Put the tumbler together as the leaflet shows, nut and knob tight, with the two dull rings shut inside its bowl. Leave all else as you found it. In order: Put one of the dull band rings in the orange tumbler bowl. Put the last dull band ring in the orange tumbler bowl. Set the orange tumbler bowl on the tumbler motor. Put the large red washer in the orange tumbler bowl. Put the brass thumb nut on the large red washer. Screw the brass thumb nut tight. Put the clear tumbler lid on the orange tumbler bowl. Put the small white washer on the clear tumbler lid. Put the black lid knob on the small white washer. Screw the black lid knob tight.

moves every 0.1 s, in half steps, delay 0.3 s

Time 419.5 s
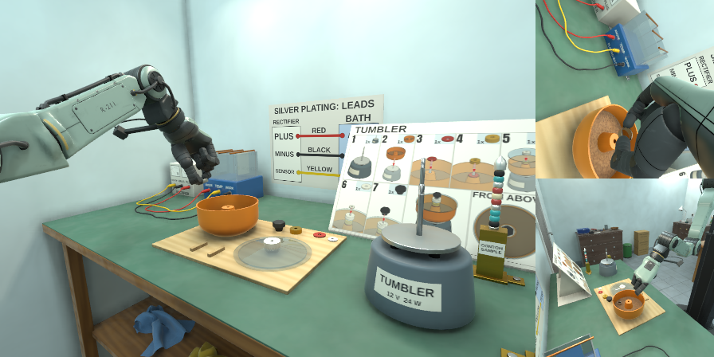C510 R461532427538592498505500600007t522537629i524572631m508554575r487551567e414503320

R516498512505444487500
R518500512505444487500
R518500512507446489500
R520500513508446492500
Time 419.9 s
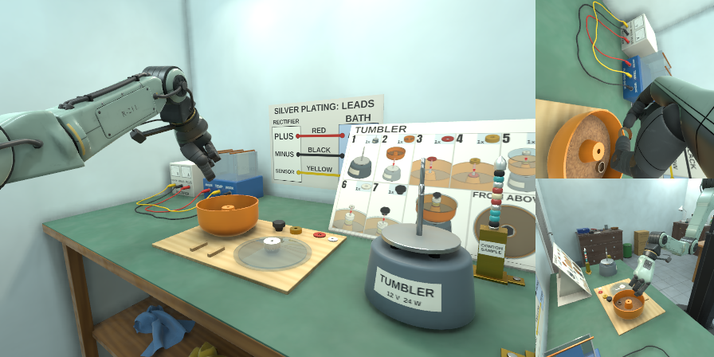C510 R464531431545588518462500593007t522537629i524572631m508554575r487551567e419503319

R521502513508444492500
R521504515510444492500
R521506515512444493500
R523508514512446493500
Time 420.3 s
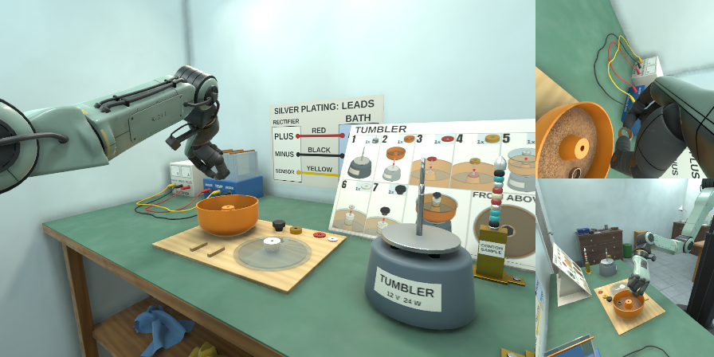C510 R468531435539582541427500569007t523537629i524572631m508554575r487551567e427499322

R523512514509454496500
R521518515507462498500
R517524514507470498500
R512538511
